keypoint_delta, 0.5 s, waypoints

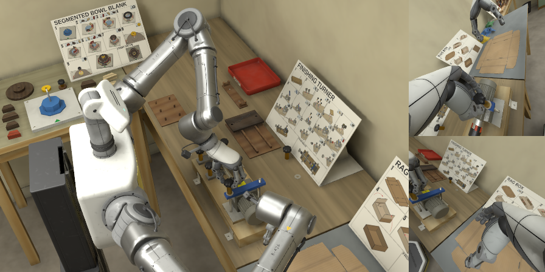R 104 1245 968, -24 97 6, 75 14 65, 89, tips 10 -2 134, 25 104 136, 6 104 135, -12 104 131. L -30 1282 1205, 1 100 1, -93 1 37, 23, tips 15 -29 134, 26 -68 135, 7 -68 135, -11 -47 60. Base. Camera 1492, -6 66 74, 100 9 0

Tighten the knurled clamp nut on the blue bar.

R500500501503500502496499496t500499500m500501499r500500500 L500500500494499500502500497t500503500i500498500m500499500r500501500 B500500500
